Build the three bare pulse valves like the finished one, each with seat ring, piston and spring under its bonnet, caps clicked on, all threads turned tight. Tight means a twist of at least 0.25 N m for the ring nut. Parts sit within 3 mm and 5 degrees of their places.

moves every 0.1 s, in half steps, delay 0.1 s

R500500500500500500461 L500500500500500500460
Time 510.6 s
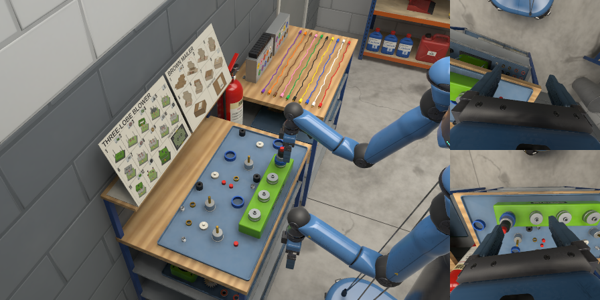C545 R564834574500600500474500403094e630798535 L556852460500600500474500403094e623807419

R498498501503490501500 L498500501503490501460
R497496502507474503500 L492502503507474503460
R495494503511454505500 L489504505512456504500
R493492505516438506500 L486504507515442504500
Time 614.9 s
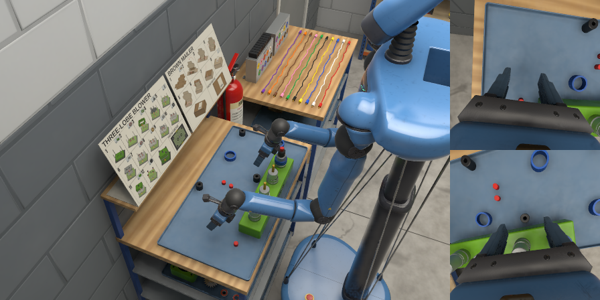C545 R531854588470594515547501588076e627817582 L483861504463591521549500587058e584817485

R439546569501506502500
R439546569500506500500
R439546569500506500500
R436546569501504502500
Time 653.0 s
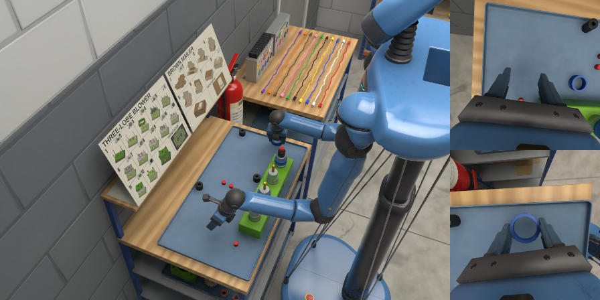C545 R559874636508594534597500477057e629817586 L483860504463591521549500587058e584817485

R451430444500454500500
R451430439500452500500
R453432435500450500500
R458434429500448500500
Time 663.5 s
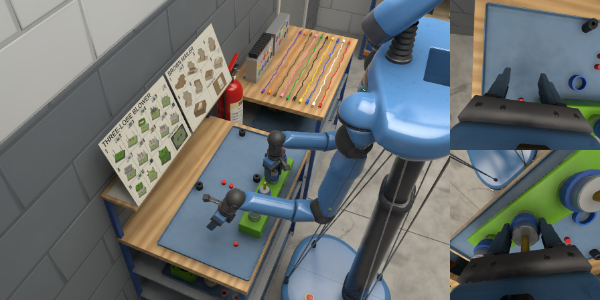C545 R549866568500600500411500454058e627817580 L483860504463591521549500587058e584817485

R497500502501612502500
R497500502501614502500
R499500503500614500500
R499500503500612500500
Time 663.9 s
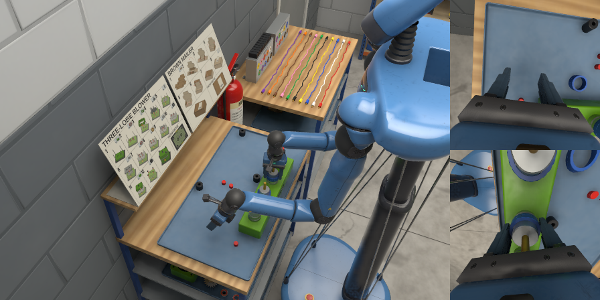C545 R549866568500600500412500548058e627817580 L483860504463591521549500587058e584817485

R499500503500608500500
R499500503500594500500
R501500502500572500500
R501500502500540500500
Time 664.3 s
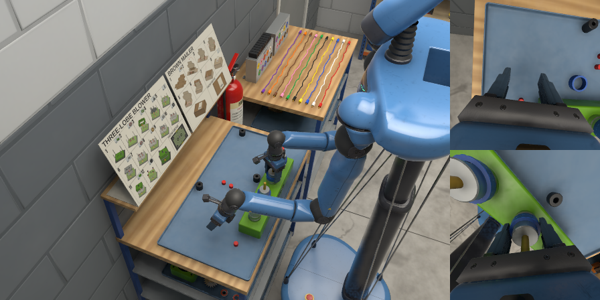C545 R548866568500600500460500591058e627817580 L483860504463591521549500587058e584817485

hold
hold
R501498502500500500512
hold
hold
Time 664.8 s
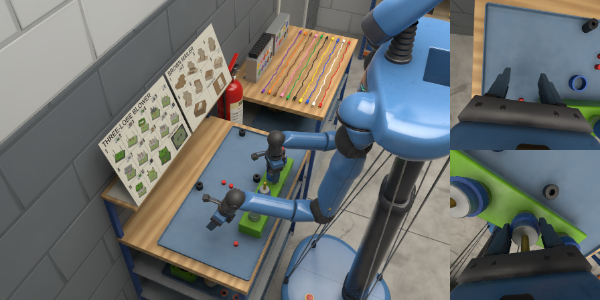C545 R548866568500600500470500596058e627817580 L483861504463591521549500587058e584817485

hold
hold
hold
R499500498500492500500
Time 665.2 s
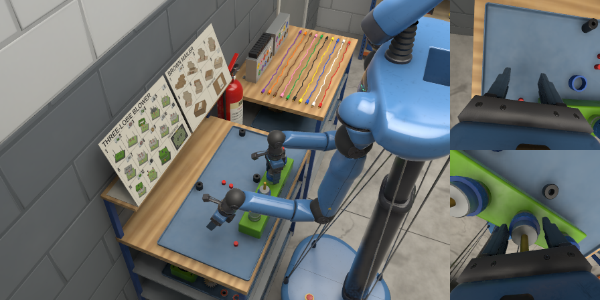C545 R549866569500600500470500596070e627817580 L483860504463591521549500587058e584817485

R499500498500458500500
R500500500500422500500
R500500500500402500500
R502500499500392500500
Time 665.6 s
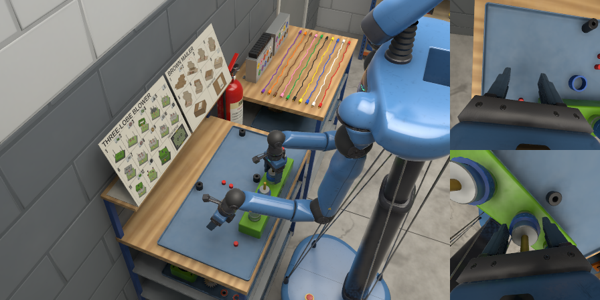C545 R548866569500600500434500575070e627817580 L483861504463591521549500587058e584817485

R502500499501388502500
R500500500501388502500
R500498500500388500500
R500498500502388499500
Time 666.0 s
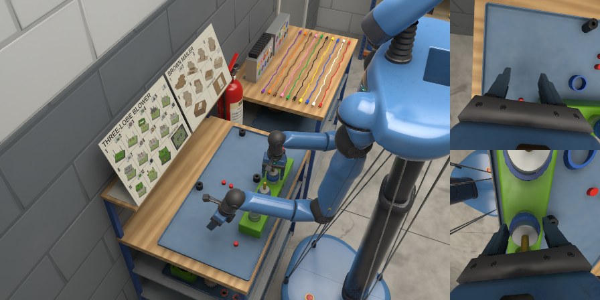C545 R549866568499600500400499500070e627817580 L483860504463591521549500587058e584817485

R500500500502388499500
R500500500500388500500
R500500500500388500500
R501500502500386500500
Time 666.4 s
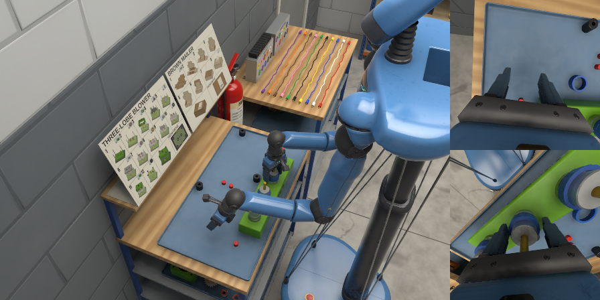C545 R548866568500600500436500423070e627817580 L483860504463591521549500587058e584817485

R500500500500388500500
R500500500500388500500
R500498500502388499500
R500498500502388499500
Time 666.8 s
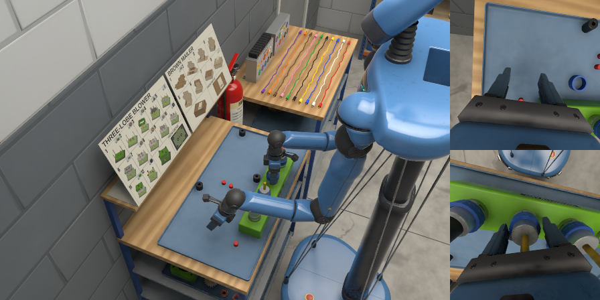C545 R549866569500600500517500401070e627817580 L483860504463591521549500587058e584817485

R500500500500388500500
R502500499500388500500
R502500499500388500500
R500500500500388500500
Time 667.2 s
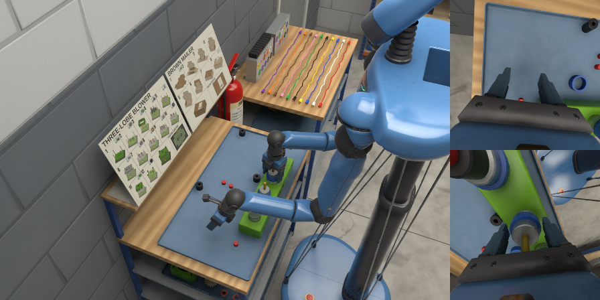C545 R549866568500600500586500449070e627817580 L483860504463591521549500587058e584817485

R500500500500388500500
R500498500501388502500
R500498500501388502500
R500500500500388500500
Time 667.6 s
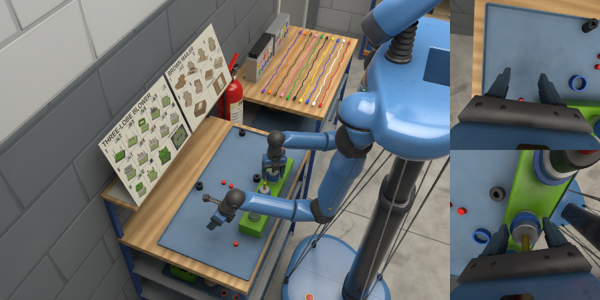C545 R549866568500600500594500533070e627817580 L483860504463591521549500587058e584817485

R500500500500388500500
R501500502500390500500
R501500502500406500500
R500500500500428500500
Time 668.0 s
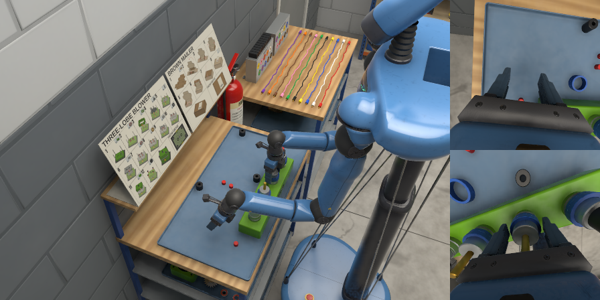C545 R549866569500600500532500595070e627817580 L483860504463591521549500587058e584817485

R500500500500460500500
hold
hold
R502498499500500500478
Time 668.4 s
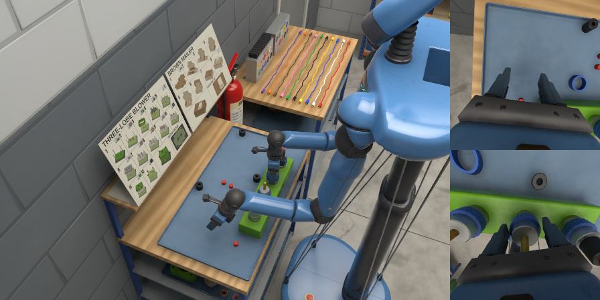C545 R549866569500600500514500599070e627817580 L483860504463591521549500587058e584817485

hold
R500500500
hold
hold
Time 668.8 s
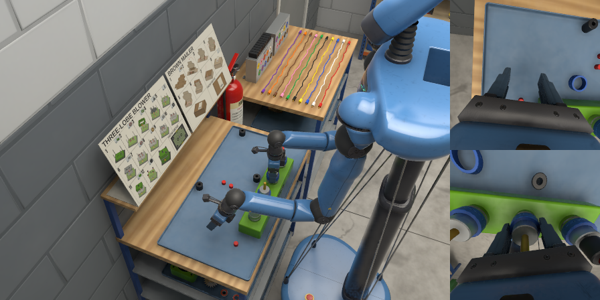C545 R549866569500600500514500599058e627817580 L483860504463591521549500587058e584817485

hold
R500500500500508500500
R500500500500542500500
R500500500500578500500
R500500500500600500500
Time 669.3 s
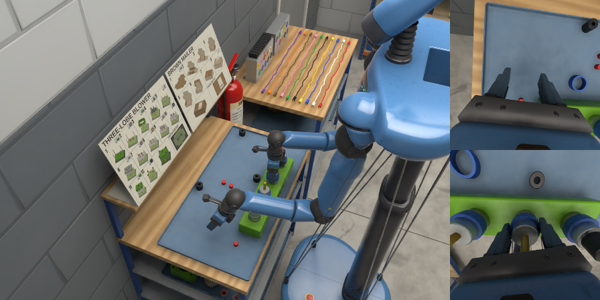C545 R549866569500600500536500593058e627817580 L483860504463591521549500587058e584817485

R499500498500608500500
R499500498500612500500
R499500498500612500500
R499500498500612500500
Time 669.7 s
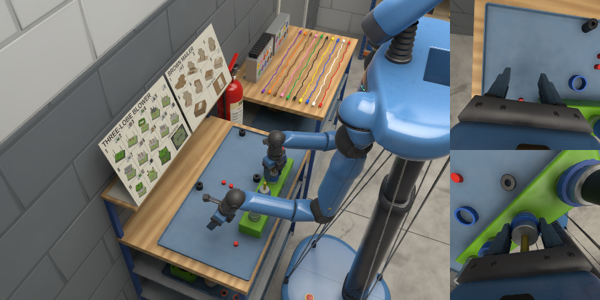C545 R549866569500600500593500536058e627817580 L483860504463591521549500587058e584817485

R499500498500612500500
R499500498500612500500
R499500498500612500500
R499500498500614500500
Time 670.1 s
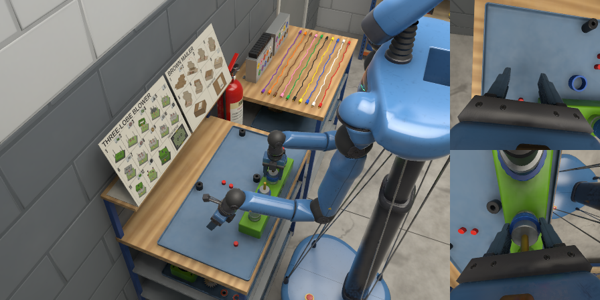C545 R549866569500600500588500452058e627817580 L483860504463591521549500587058e584817485

R499500498498612501500
R499500498498612501500
R497500499500612500500
R497500499498612501500
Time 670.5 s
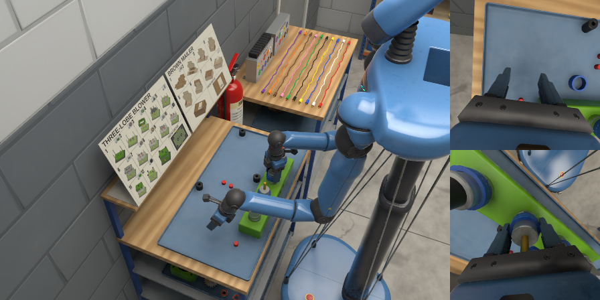C545 R549866569500600500510500400058e627817580 L483860504463591521549500587058e584817485

R497500499498614501500
R497500499498614501500
R497500499498612501500
R497500499499612503500
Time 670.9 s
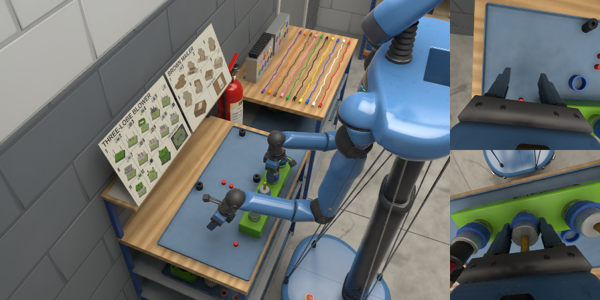C545 R549866568500600500438500421058e627817580 L483860504463591521549500587058e584817485

R497500499499612503500
R497500499499612503500
R498500501499612503500
R498500501499614503500
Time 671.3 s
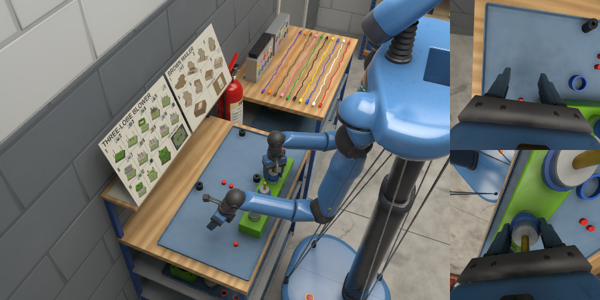C545 R549866568501600500400501496058e627817580 L483860504463591521549500587058e584817485

R498500501499614503500
R498500501501612502500
R500500500501610502500
R500500500501594502500
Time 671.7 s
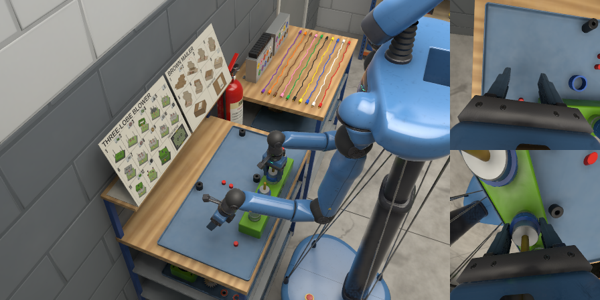C545 R549866568501600500432501573058e627817580 L483860504463591521549500587058e584817485

R500500500501572502500
R500500500501540502500
hold
hold
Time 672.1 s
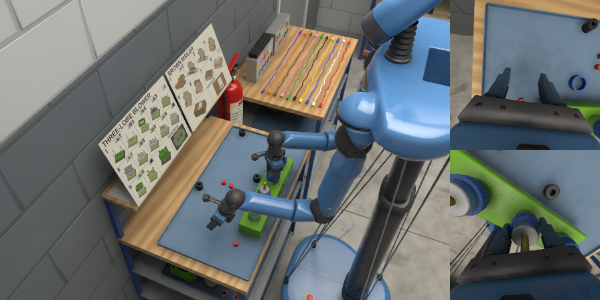C545 R549866568500600500470500596058e627817580 L483860504463591521549500587058e584817485

R500500500501500502512
hold
hold
hold
hold
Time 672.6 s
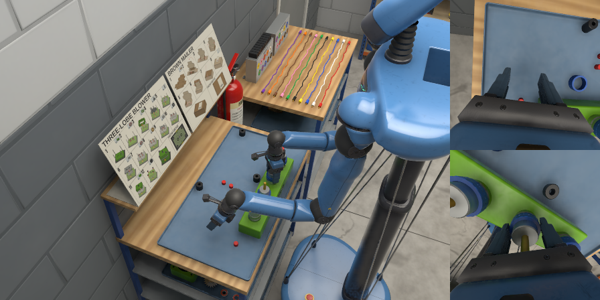C545 R549866568500600500471500596070e627817580 L483860504463591521549500587058e584817485

hold
R500500500500492500500
R500500500500458500500
R500498500500420500500
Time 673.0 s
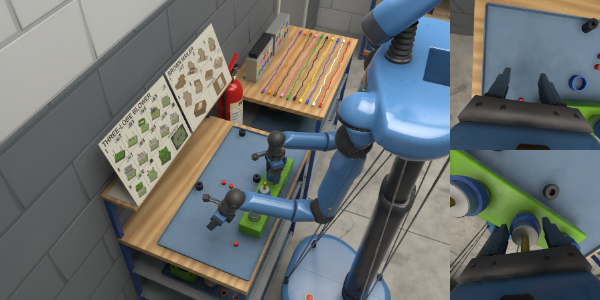C545 R549867568500600500464500593070e627817580 L483860504463591521549500587058e584817485

R500498500500398500500
R500500500500390500500
R500500500500386500500
R500500500500384500500
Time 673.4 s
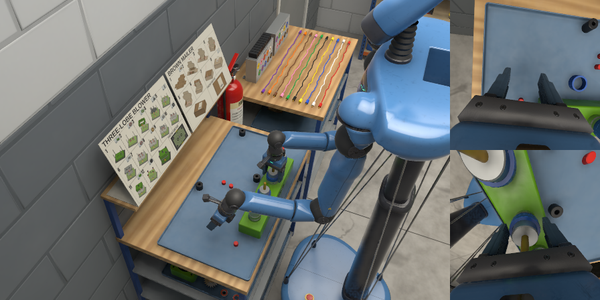C545 R549866568500600500408500540070e627817580 L483860504463591521549500587058e584817485

R500500500502384499500
R500500500503386501500
R500498500500386500500
R502498499500386500500
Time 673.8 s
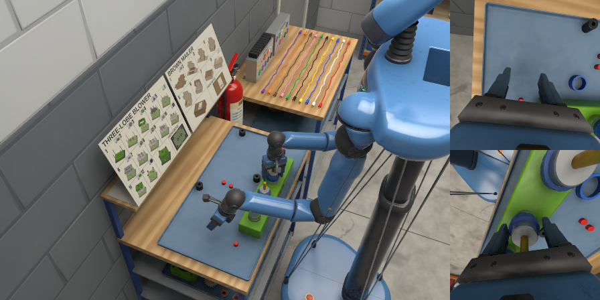C545 R549866568500600501411500454070e627817580 L483860504463591521549500587058e584817485

R500500500500386500500
R500500500500384500500
R500500500500384500500
R501500502502386499500
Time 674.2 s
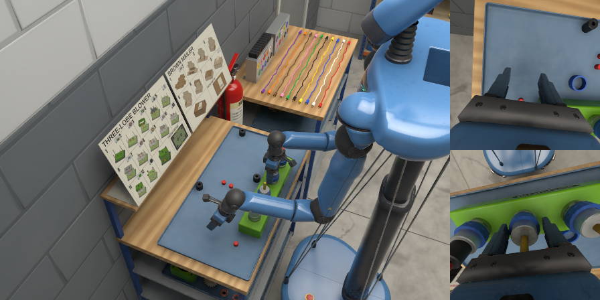C545 R549866568500600500480500402070e627817580 L483860504463591521549500587058e584817485

R501500502502386499500
R500500500500386500500
R500500500500386500500
R502498499500384500500
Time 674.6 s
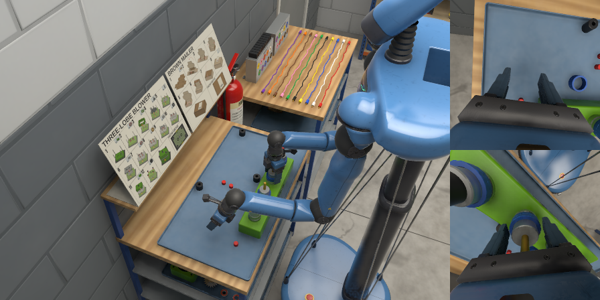C545 R549867569500600500563500422070e627817580 L483860504463591521549500587058e584817485

R502498499500384500500
R500500500500386500500
R500500500500386500500
R500500500501386502500
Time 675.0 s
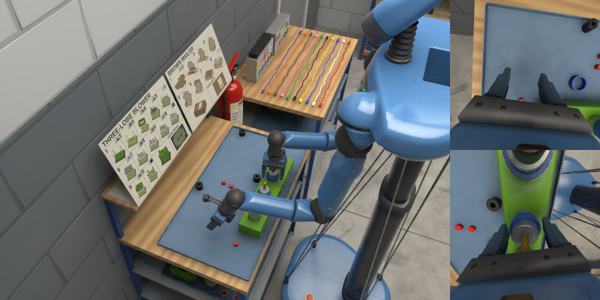C545 R549866568500600500600500500070e627817580 L483860504463591521549500587058e584817485

R500500500501386502500
R500500500502384499500
R500498500502384499500
R500498500500388500500
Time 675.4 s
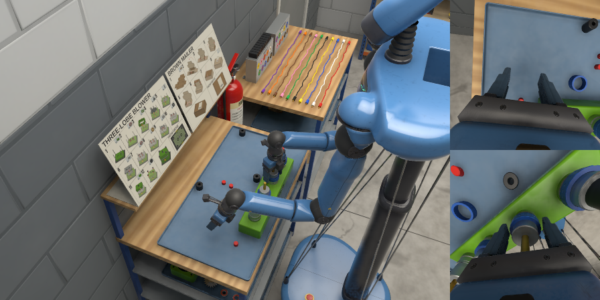C545 R549866568500600500563500578070e627817580 L483860504463591521549500587058e584817485

R500500500500404500500
R500500500500428500500
R500500500500460500500
hold
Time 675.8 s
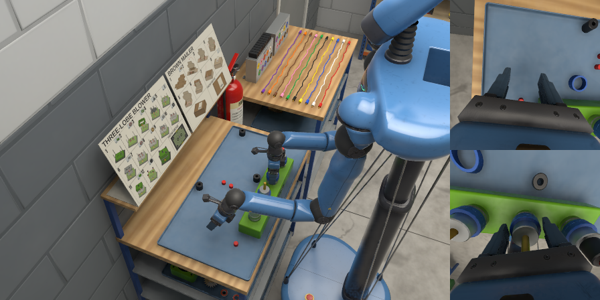C545 R549866568500600500503500600070e627817580 L483860504463591521549500587058e584817485

hold
R500498500500500500478
hold
hold
hold
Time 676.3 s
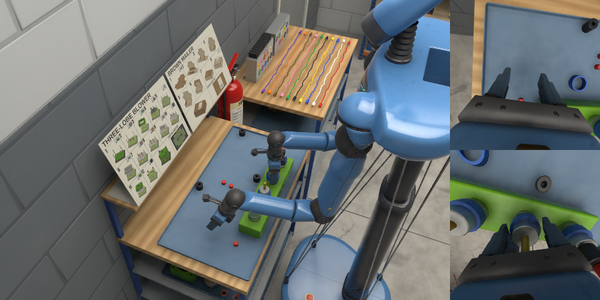C545 R548866568500600500501500600063e627817580 L483860504463591521549500587058e584817485

R502500499
hold
R502500499500506500500
R502500499498540501500
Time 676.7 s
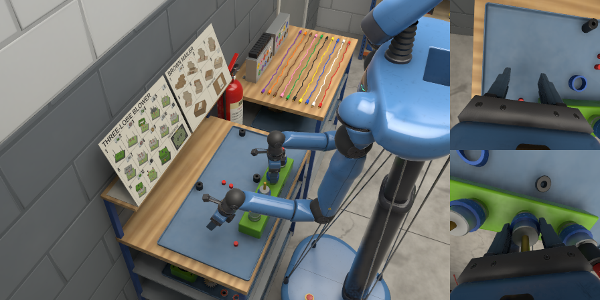C545 R548866569500600500502500600057e627817580 L483860504463591521549500587058e584817485

R502500499498576501500
R502500499498598501500
R502500499498606501500
R501500497498608501500
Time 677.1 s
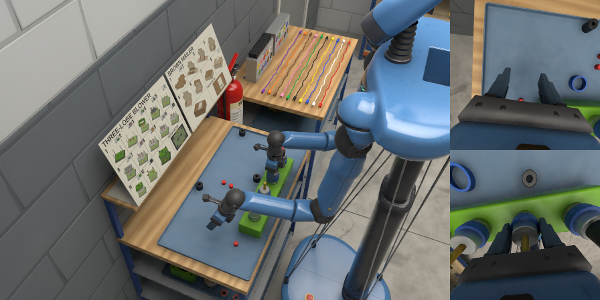C545 R549866569500600500565499576057e627817580 L483861504463591521549500587058e584817485

R501500497498610501500
R501500497498610501500
R501500497499610503500
R501500497499610503500
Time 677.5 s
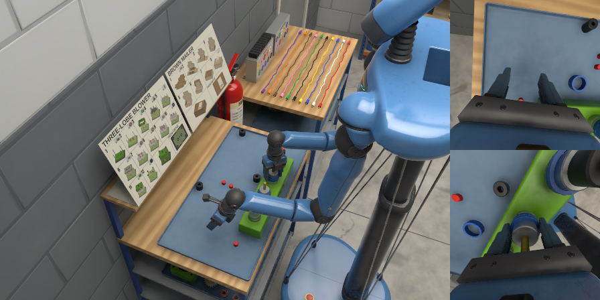C545 R549866569501600500599499512057e627817580 L483860504463591521549500587058e584817485

R498500497499610503500
R498500497499610503500
R498500497499610503500
R498500497501610502500
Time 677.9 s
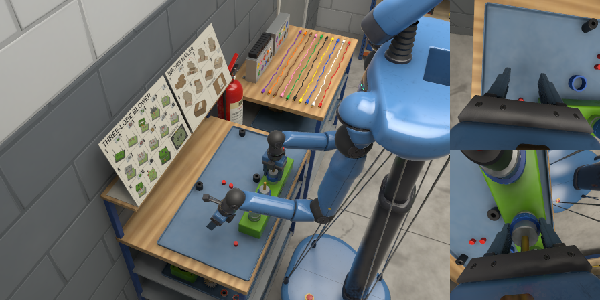C545 R549866569501600500568499427057e627817580 L483860504463591521549500587058e584817485

R496500498501610502500
R496500498501610502500
R496500498501610502500
R497500499501610502500
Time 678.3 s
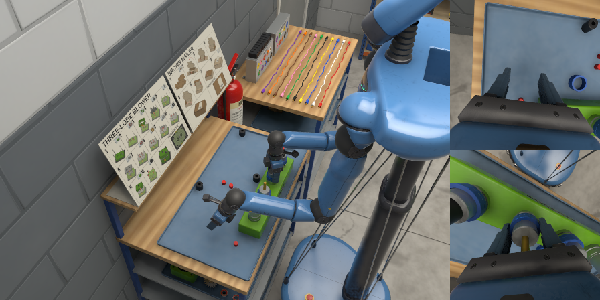C545 R549866568500600500491500400057e627817580 L483860504463591521549500587058e584817485

R497500499501610502500
R497500499501610502500
R496500501501610502500
R496500501500608500500
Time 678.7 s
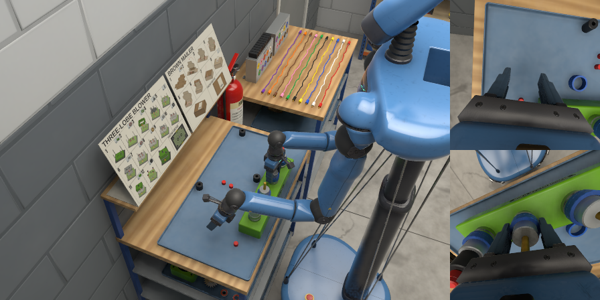C545 R549867568500600500426500433057e627817580 L483860504463591521549500587058e584817485

R498500501500608500500
R498500501500610500500
R498500501500608500500
R498500501500602500500
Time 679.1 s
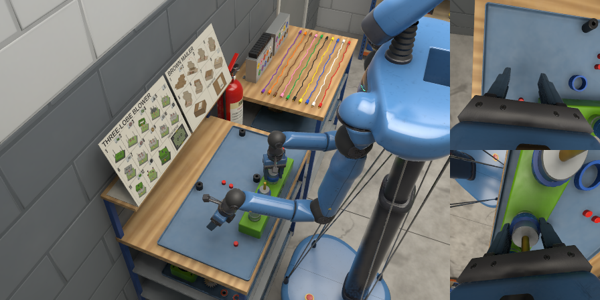C545 R549867568500600500401500510057e627817580 L483860504463591521549500587058e584817485

R498500501500594500500
R499500503500582500500
R501500502500570500500
R501500502500554500500
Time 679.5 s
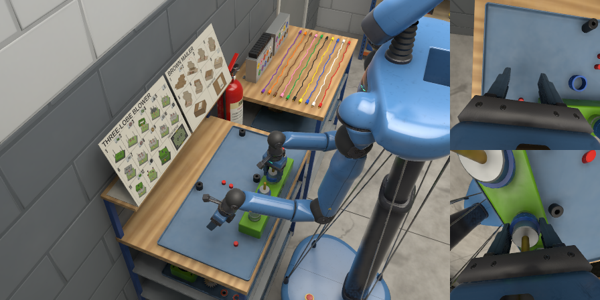C545 R549867568500600500433500574057e627817580 L483860504463591521549500587058e584817485

R501500502500542500500
R501500502500536500500
R500500500500530500500
R500500500500520500500
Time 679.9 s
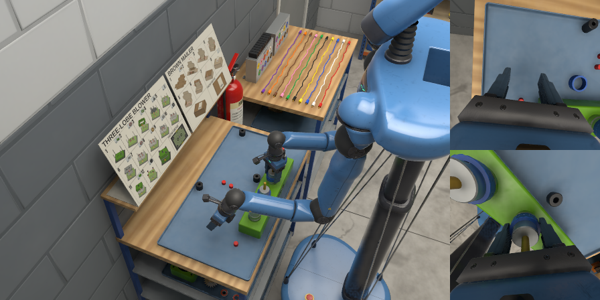C545 R549867568500600500453500588057e627817580 L483860504463591521549500587058e584817485

hold
hold
R501500502500510500515 L500500500500500500518
hold
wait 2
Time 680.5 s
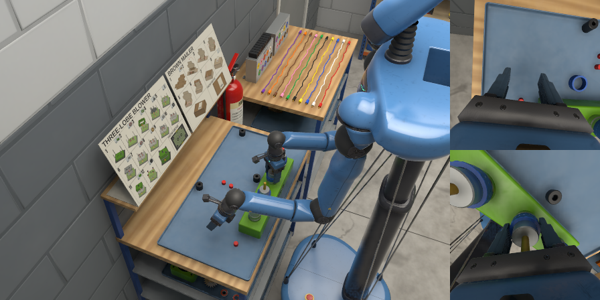C545 R549867568500600500454500589059e627817580 L483861504463591521549500587062e584817485

hold
hold
R499496498 L501500502
R499484498497504502500 L508504512499502498500
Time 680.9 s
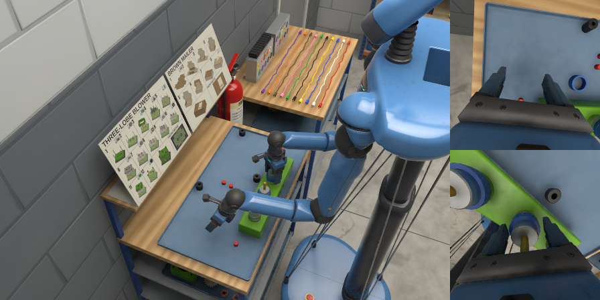C545 R549867569500600500457500591072e627817580 L483861504463591521549500587076e584817485

R496470498493510505500 L517510525498506497500
R482468495490512510500 L526516541497510495500
R467474494489514515500 L533520555494512492500
R452484494486514522500 L538524566493514490500
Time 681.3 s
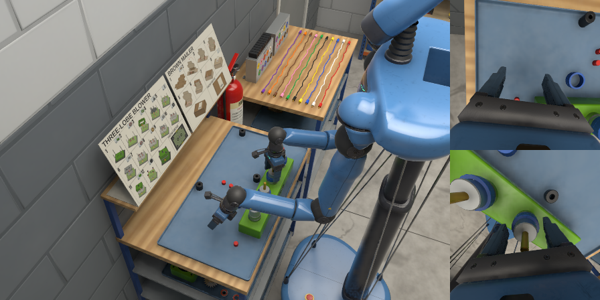C545 R546861568494600494464503593072e627817581 L487863511467592521554500584076e585817486

R443492498484512526500 L542526571493516490500
R443498520489512530500 L545528571493518490500
R450500544493510532500 L546528573494518492500
R462504561498504528500 L544526574495518493500
